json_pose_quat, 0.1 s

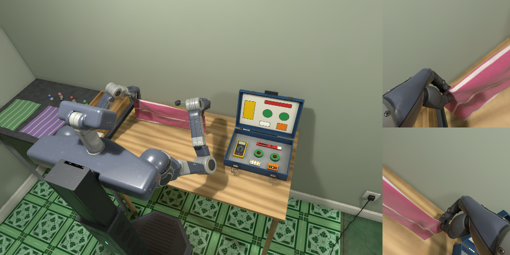R 616 -191 192, 14 0 -99, 99 7 14, 0, tips 15 35 124, 24 47 125, 7 48 125, -10 43 56, -22 42 51. L 615 235 186, 14 -1 -99, -99 6 -14, 0, tips 14 -36 125, 25 -47 125, 6 -50 125, -10 -43 56, -22 -42 51. Base. Camera -366 -630 1250, 60 32 -74, 37 -92 -10
{"right": {"position": [0.616, -0.191, 0.192], "rotation": [0.049, 0.679, 0.731, 0.048], "gripper": 0.000, "thumb": [0.015, 0.035, 0.124], "index": [0.024, 0.047, 0.125], "middle": [0.007, 0.048, 0.125], "ring": [-0.010, 0.043, 0.056], "little": [-0.022, 0.042, 0.051]}, "left": {"position": [0.615, 0.235, 0.186], "rotation": [0.048, -0.683, 0.727, -0.051], "gripper": 0.000, "thumb": [0.014, -0.036, 0.125], "index": [0.025, -0.047, 0.125], "middle": [0.006, -0.050, 0.125], "ring": [-0.010, -0.043, 0.056], "little": [-0.022, -0.042, 0.051]}, "base": [0.000, 0.000, 0.000]}

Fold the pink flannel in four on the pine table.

{"right": {"position": [0.616, -0.191, 0.191], "thumb": [0.019, 0.064, 0.111], "index": [0.018, 0.033, 0.118], "middle": [0.004, 0.035, 0.117], "little": [-0.021, 0.041, 0.052]}, "left": {"position": [0.614, 0.236, 0.185], "thumb": [0.019, -0.069, 0.110], "index": [0.019, -0.033, 0.118], "middle": [0.005, -0.036, 0.117], "ring": [-0.011, -0.043, 0.056]}}
